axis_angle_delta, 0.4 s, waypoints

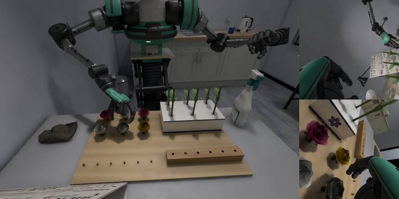R 492 -187 879, 40 -13 -90, 32 95 0, 68, tips 15 6 124, 24 88 126, 6 88 125, -10 40 66, -22 39 59. L 426 387 1109, 72 -52 -45, 25 81 -53, 10, tips 15 -29 124, 15 -65 125, 6 -43 74, -10 -40 66, -22 -39 59. Base. Camera 961 -97 1272, -84 6 -54, 9 100 -3

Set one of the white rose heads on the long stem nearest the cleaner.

right position: 0.8 0.0 -3.6; rotation: -0.08 0.32 0.94 0.5; gripper: 5.4; thumb: 0.0 0.8 0.0; index: 0.0 -0.7 0.0; middle: 0.0 -0.9 0.0; ring: -0.1 0.0 0.0; little: 0.0 0.0 0.0
left position: 0.1 0.0 -0.1; gripper: 1.0; thumb: 0.0 0.0 0.0; index: 0.0 0.0 0.0; middle: 0.0 0.0 0.0; ring: 0.0 0.0 0.0; little: 0.1 0.0 -0.1
base: 0.0 0.0 0.0
